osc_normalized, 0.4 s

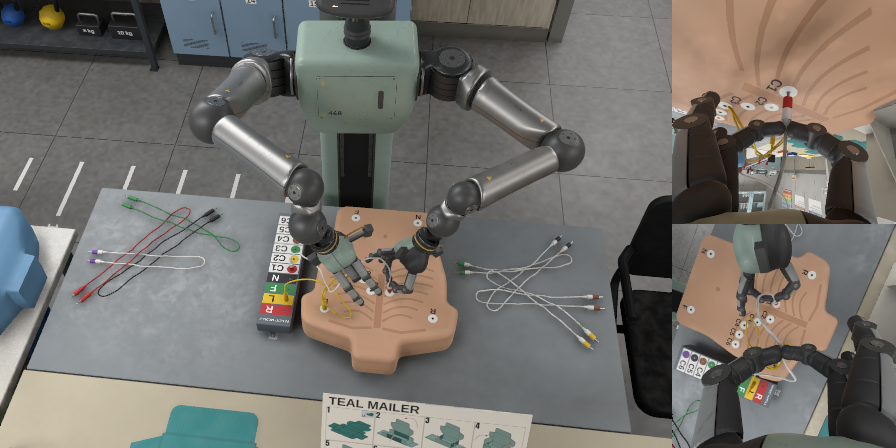R 581 3 290, -15 41 -90, 93 36 1, 0, tips 0 -10 130, 23 77 145, 0 4 132, -23 78 145. L 525 86 135, 20 -50 -84, 91 40 -2, 0, tips 0 12 130, 23 -78 145, 0 -6 132, -23 -78 145. Base. Camera 1401 4 1571, -59 -3 -81, -3 100 -2

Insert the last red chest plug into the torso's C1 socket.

[0.000, 0.000, 0.000, 0.000, 0.000, 0.000, 1.00, 0.000, 0.000, 0.000, 0.000, 0.000, 0.000, 0.000, 0.000, 0.000, 0.000, 0.000, 0.000, -0.002, 0.000, -0.017, 0.000, 0.000, 0.000, 1.00, 0.000, -0.052, -0.055, 0.000, -0.009, -0.007, 0.000, 0.069, -0.095, 0.000, 0.000, 0.000, 0.000, 0.000, 0.000]
